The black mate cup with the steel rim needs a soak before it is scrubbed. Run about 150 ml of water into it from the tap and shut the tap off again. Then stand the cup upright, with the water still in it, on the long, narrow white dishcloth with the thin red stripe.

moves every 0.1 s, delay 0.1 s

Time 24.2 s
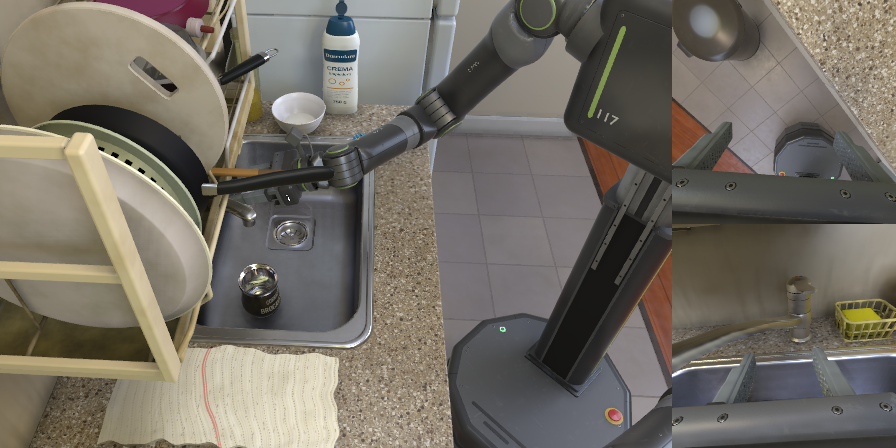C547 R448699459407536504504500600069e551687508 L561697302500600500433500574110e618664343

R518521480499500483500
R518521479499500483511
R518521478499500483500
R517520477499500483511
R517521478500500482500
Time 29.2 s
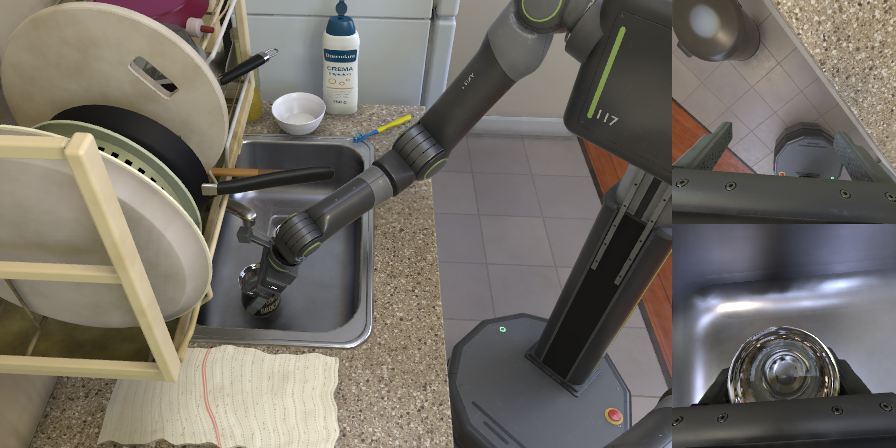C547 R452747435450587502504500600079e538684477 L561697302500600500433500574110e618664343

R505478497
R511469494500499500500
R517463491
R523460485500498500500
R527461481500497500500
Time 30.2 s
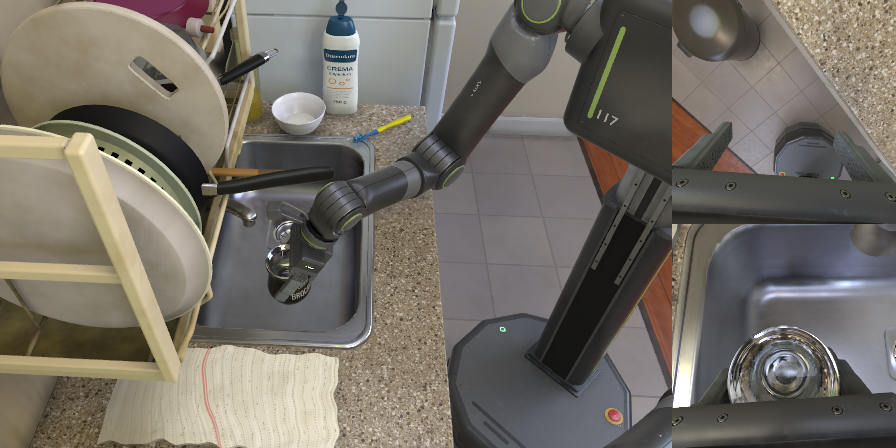C547 R471716421450587497495500600079e547689474 L561697302500600500433500574110e618664343

R524473462500492500500
R519477458500491500500
R513482454500491500500
R507486451500491501500
R501489451499490501500
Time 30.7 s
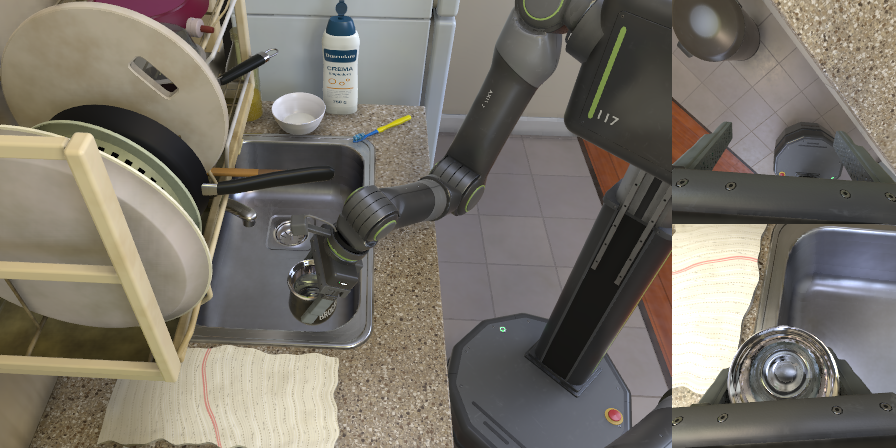C547 R483703399451587491481500598079e553687454 L561697302500600500433500574110e618664343

R495491451499490500500
R490493452499490500500
R486496455500490500500
R485500460500490500500
R486506469499492500500
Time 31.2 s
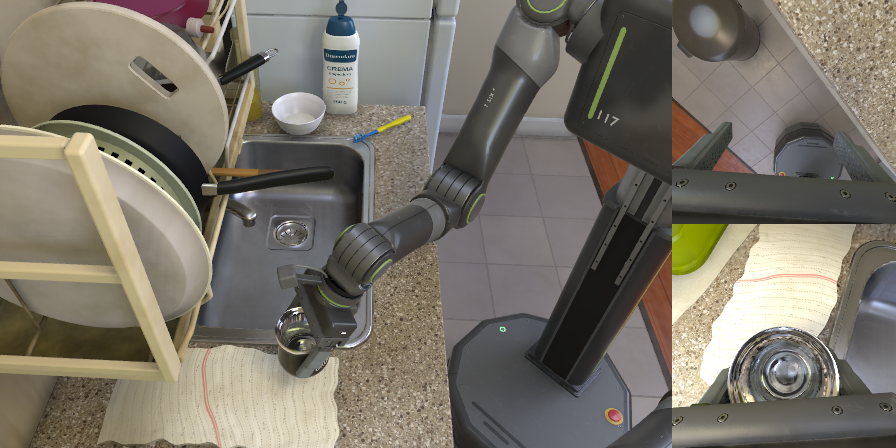C547 R479700371453587482463500593079e547675437 L561697302500600500433500574110e618664343

R489511478499494500500
R493513489
R497512497499499500500
R500508501
hold
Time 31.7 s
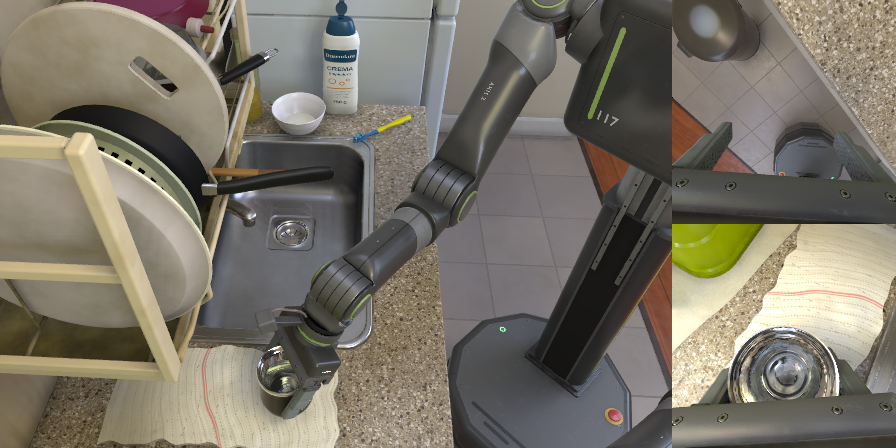C547 R474706360456587477454500589079e542668431 L561697302500600500433500574110e618664343

hold
R501498502
hold
hold
R501498503
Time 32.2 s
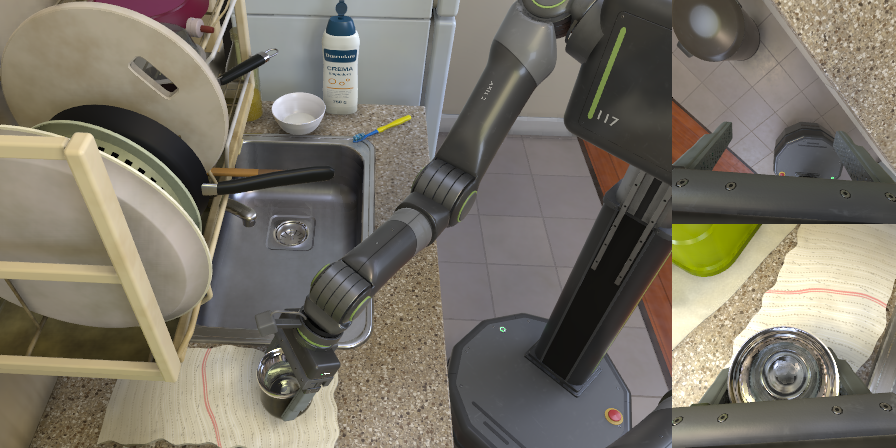C547 R474707360456587477454501589079e542668432 L561697302500600500433500574110e618664343

hold
hold
R501499502
hold
hold
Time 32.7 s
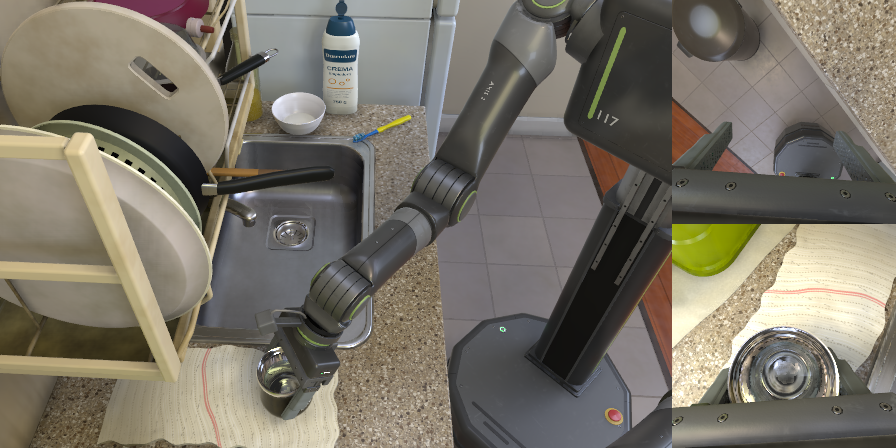C547 R474707360456587477454501589079e542669432 L561697302500600500433500574110e618664343

R501499501
R501501501
R501502501
R501503501
R502503502
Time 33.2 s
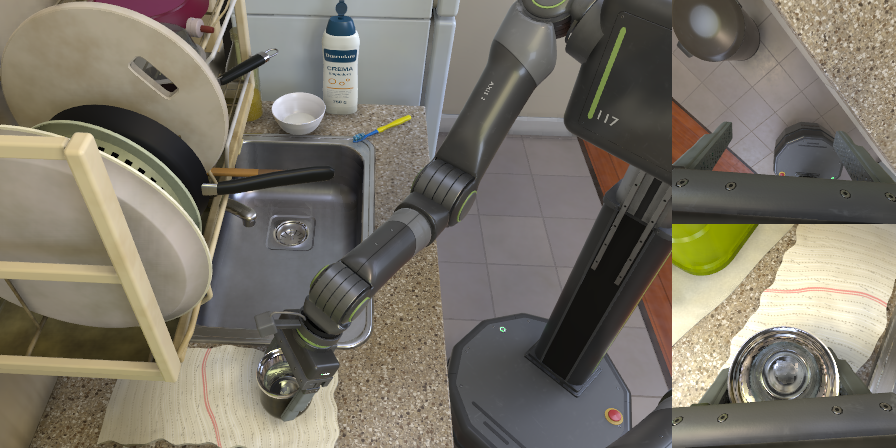C547 R473708360456586477454501589079e542669432 L561697302500600500433500574110e618664343

R502505502
R501498501
hold
hold
hold
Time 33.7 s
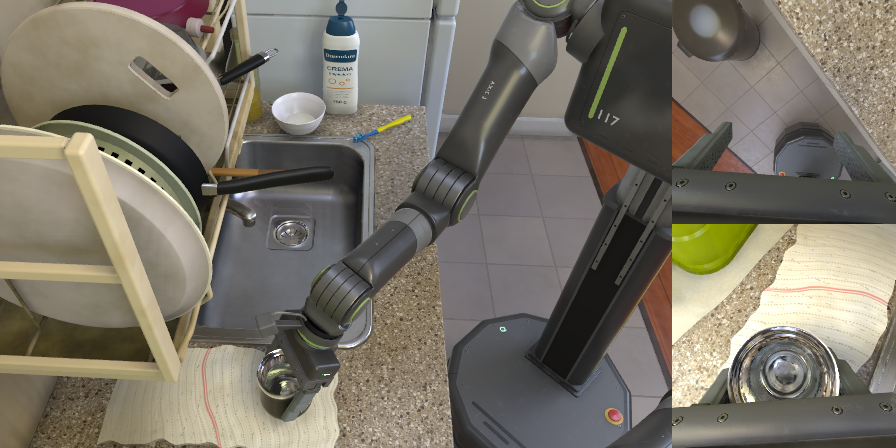C547 R474709360456587477454500589079e542668432 L561697302500600500433500574110e618664343

hold
hold
R501500502500500500525
hold
hold
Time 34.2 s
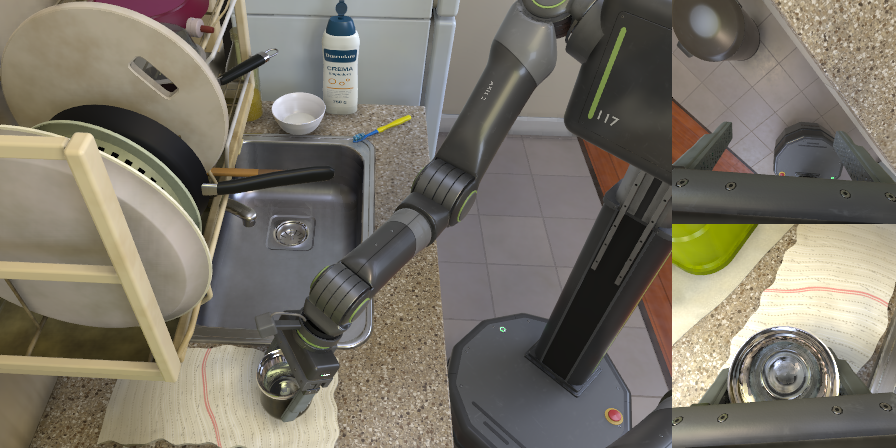C547 R473709360456586477454501589079e542669432 L561697302500600500433500574110e618664343

hold
hold
hold
hold
R505491503
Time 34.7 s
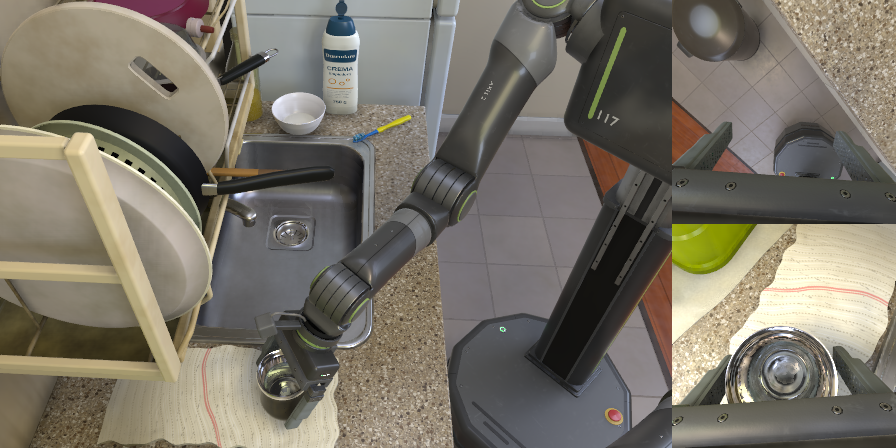C547 R473709360456587477454500589104e542669432 L561697302500600500433500574110e618664343

R511480506
R516470509
R519463512
R520462512500499500500
R520463511
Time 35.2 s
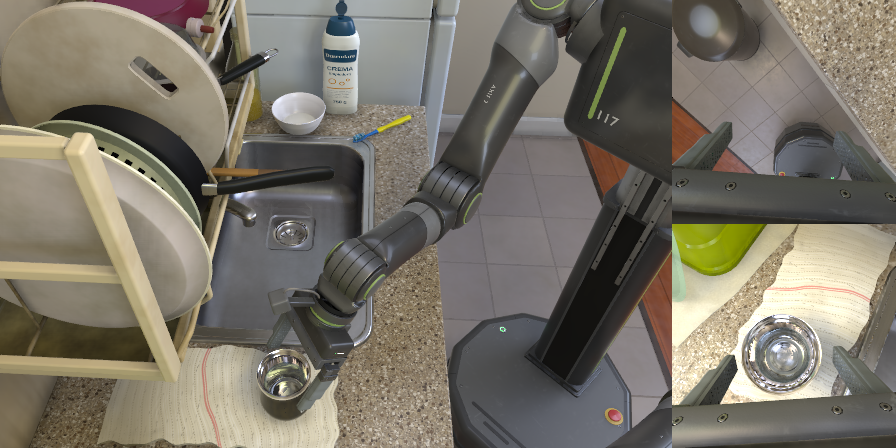C547 R479697364456586477454501589104e545672433 L561697302500600500433500574110e618664343

R516470510501499500500
R512478508
R507487504
R503494502
hold
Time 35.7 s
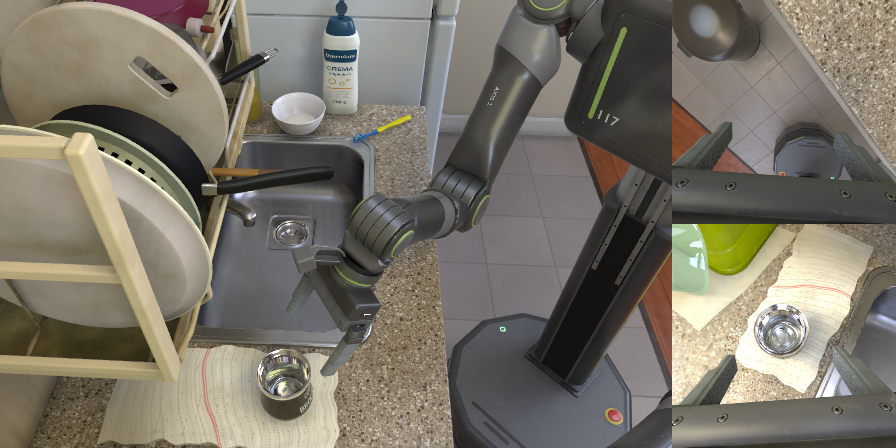C547 R487683368456587476453500588104e548673433 L561697302500600500433500574110e618664343

hold
hold
hold
hold
hold
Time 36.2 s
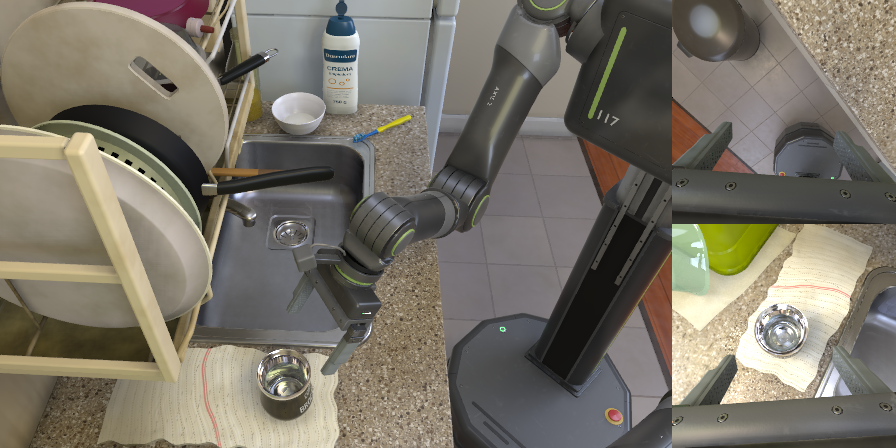C547 R487683368456587476453500588104e548673432 L561697302500600500433500574110e618664343

hold
hold
hold
hold
hold
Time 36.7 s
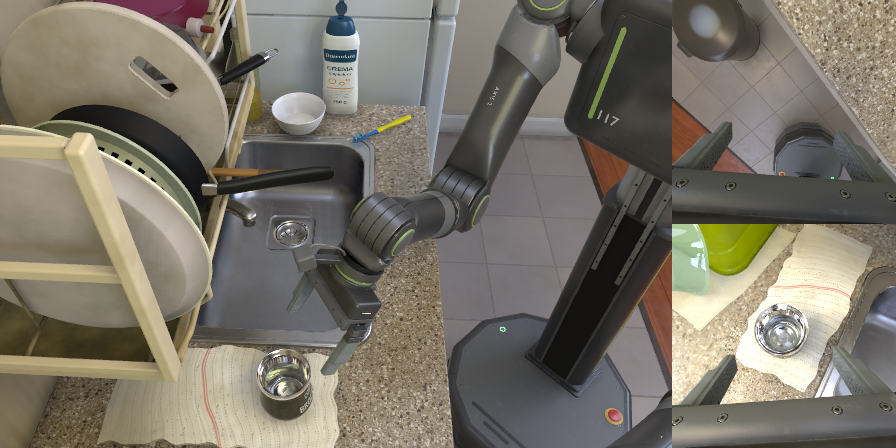C547 R487683368456587477453500588104e548673432 L561697302500600500433500574110e618664343

hold
hold
hold
hold
hold
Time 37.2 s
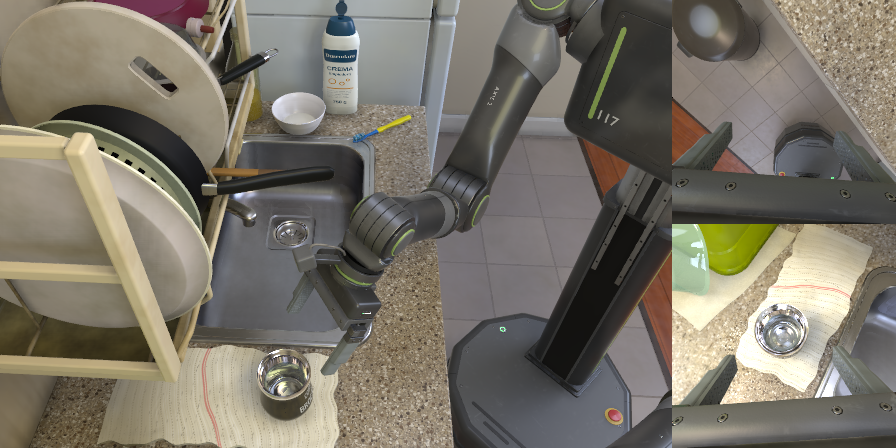C547 R487683368456587477453500588104e548673432 L561697302500600500433500574110e618664343

done
